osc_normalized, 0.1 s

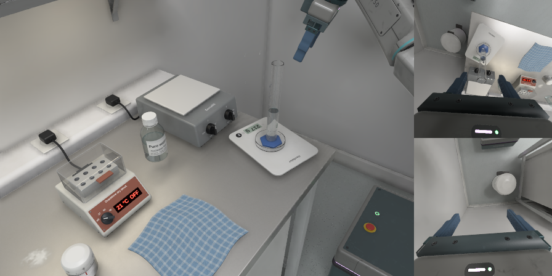R 725 -239 284, 0 0 -100, 0 100 0, 110. L 429 393 321, 31 5 -95, -17 99 0, 72. Camera 135 1076 649, 52 -58 -63, -77 -63 -5

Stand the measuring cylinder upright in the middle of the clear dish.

done
